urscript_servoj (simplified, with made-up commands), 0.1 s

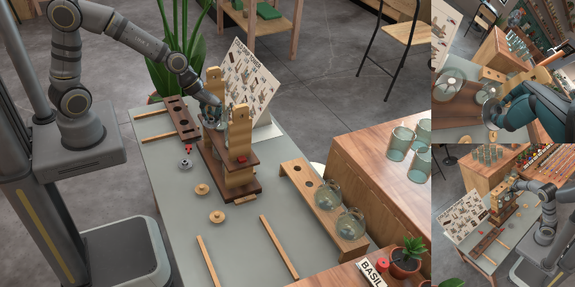R joints -20 8 -37 121 -25 23 43, 460 -147 283, -4 0 -100, 78 -63 -3, 9, tips 13 24 104, 13 54 105, 6 38 53. Torso joints 577. Base. Camera 173 -1024 1011, 24 70 -67, 94 -34 -3
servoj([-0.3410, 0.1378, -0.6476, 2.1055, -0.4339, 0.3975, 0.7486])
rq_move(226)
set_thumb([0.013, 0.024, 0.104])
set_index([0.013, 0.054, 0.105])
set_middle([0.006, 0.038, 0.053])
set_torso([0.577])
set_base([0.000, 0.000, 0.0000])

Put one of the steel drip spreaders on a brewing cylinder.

servoj([-0.1284, 0.2341, -0.4963, 1.9096, -0.0830, 0.4008, 0.3023])
rq_move(255)
set_thumb([0.014, 0.035, 0.101])
set_index([0.015, 0.045, 0.102])
set_middle([0.006, 0.037, 0.053])
set_base([0.000, 0.000, -0.0001])
